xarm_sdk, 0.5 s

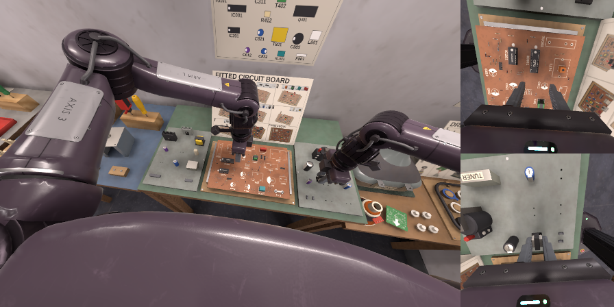R 404 -308 69, 0 -1 -100, -100 0 0, 20. L 455 24 86, 0 0 -100, 100 1 0, 50. Base. Camera 123 8 630, 51 8 -85, 15 -99 0
right.set_servo_cartesian([403.9, -307.7, 69.1, -179.9, -0.3, -89.8])
right.set_gripper_position(151)
left.set_servo_cartesian([455.2, 23.7, 86.3, 179.9, -0.2, 90.3])
left.set_gripper_position(384)
base.move(0.0, 0.0, 0.0)

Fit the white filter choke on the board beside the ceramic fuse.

right.set_servo_cartesian([397.8, -232.3, 80.4, -180.0, -0.2, -89.8])
right.set_gripper_position(75)
left.set_servo_cartesian([427.7, 133.3, 73.6, 180.0, -0.3, 90.3])
